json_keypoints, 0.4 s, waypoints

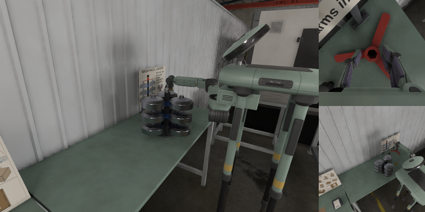R 785 -366 35, 22 -20 -95, -67 -74 0, 56. Base. Camera 18 1050 568, 49 -81 -33, -85 -52 2
{"arm": {"points": [757.9, -341.9, 148.9, 810.3, -337.9, 34.5, 759.4, -394.7, 34.6]}, "base": [0.0, 0.0, 0.000]}

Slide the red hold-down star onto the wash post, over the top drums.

{"arm": {"points": [757.0, -341.4, 146.3, 799.8, -349.0, 32.1, 769.0, -383.5, 32.2]}}
